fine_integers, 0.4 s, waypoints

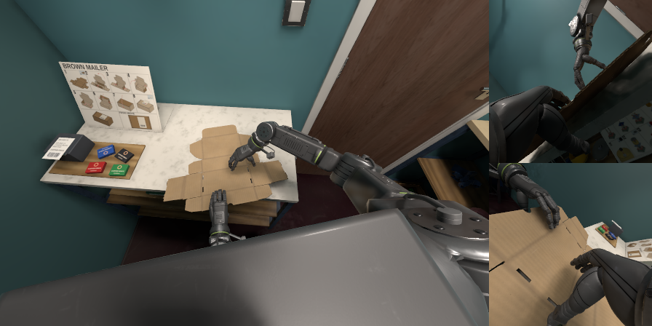R 456 -73 51, -11 2 -99, 0 100 2, 81, tips 13 -10 103, 18 88 105, 3 90 105, -10 90 103, -24 87 86. L 323 29 36, 64 -5 -76, -76 7 -64, 67, tips 13 0 105, 18 -79 106, 3 -79 106, -10 -80 102, -23 -79 90. Base. Camera 118 -14 669, 50 -10 -86, -19 -98 0
45640,-7312,5070,-19,-30292,-241,8060,1264,-1000,10319,1788,8834,10451,307,9010,10546,-1049,8960,10252,-2362,8663,8647,32345,2909,3637,-17454,18986,-6899,6679,1285,22,10456,1772,-7915,10571,344,-7918,10575,-1041,-7997,10221,-2285,-7946,9001,0,0,0

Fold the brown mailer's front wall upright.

44259,-8162,688,151,-30017,-277,8060,1289,-1062,10337,1791,8900,10457,300,9023,10539,-1046,8971,10250,-2385,8761,8556,32332,2954,3591,-17487,19013,-6869,6672,1298,-61,10460,1768,-7926,10570,348,-7929,10576,-1037,-8007,10220,-2301,-8080,8990,-1,-4,-1
